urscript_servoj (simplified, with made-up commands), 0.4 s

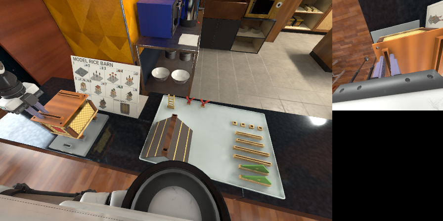R joints -103 101 90 72 80 94 -55, 488 563 219, 0 -1 -100, 100 -8 0, 14. Torso joints 666. Base. Head 8 52. Camera 244 11 650, 61 9 -79, 14 -99 0
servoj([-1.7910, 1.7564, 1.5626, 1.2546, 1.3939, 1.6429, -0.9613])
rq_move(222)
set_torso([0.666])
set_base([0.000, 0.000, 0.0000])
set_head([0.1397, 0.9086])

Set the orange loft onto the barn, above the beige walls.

servoj([-1.7940, 1.7375, 1.5764, 1.2658, 1.4076, 1.6227, -0.9573])
rq_move(255)
